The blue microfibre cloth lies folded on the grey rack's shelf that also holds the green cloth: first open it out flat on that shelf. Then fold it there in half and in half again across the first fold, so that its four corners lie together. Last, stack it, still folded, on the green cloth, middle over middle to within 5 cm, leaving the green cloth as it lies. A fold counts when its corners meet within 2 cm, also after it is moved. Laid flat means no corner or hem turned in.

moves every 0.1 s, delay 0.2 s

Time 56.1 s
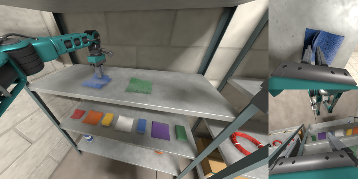C534 R558526273500600500402500521094e618498241 L443566383500600500469500405022e418518314

L501500501
L502500504
L503500509501501500500
L504501514502502499500
L505500516504502498500
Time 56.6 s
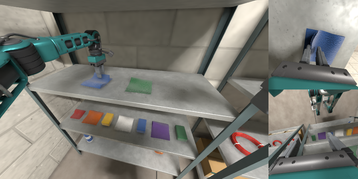C534 R558526273500600500402500521094e618498241 L444566384500600500469500405022e420518315

L506497516506502498500
L505490513507502498500
L503481508506503498500
L501476503505504498500
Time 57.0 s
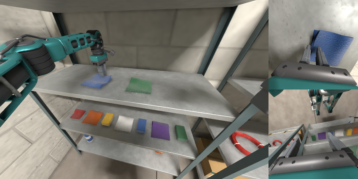C534 R558526273500600500402500521094e618498241 L446565391502600507466507406022e425518316

L501480501503503499500
L500487501
L501495501500501500500
hold
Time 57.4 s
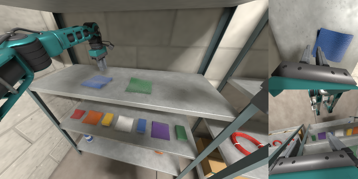C534 R558526273500600500402500521094e618498241 L447557392505599513462514409022e424515316

L500500500
hold
L499500499501502500540
L498500495501508501540
